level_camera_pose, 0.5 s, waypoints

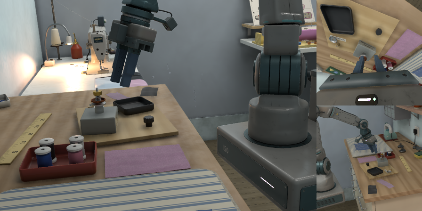R -91 188 816, -31 94 -13, 59 8 -81, 30. Camera 310, -1 30 96, 100 5 0
R477547454469594487559508419030

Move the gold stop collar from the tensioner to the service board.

R468548455462592493520500402030
